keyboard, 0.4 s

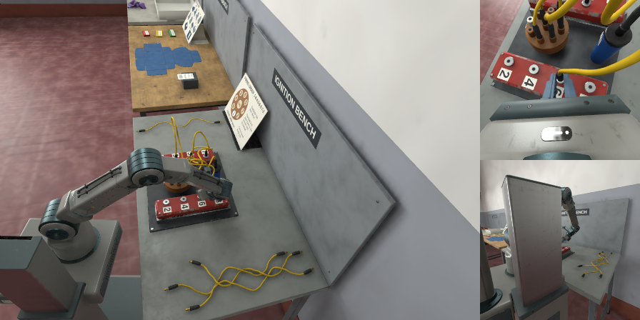R -81 1068 852, -41 75 53, 79 -1 62, 13. Base. Camera 1210, 6 71 71, 100 -9 0

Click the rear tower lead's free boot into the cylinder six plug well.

> a4 f1 w5 x13
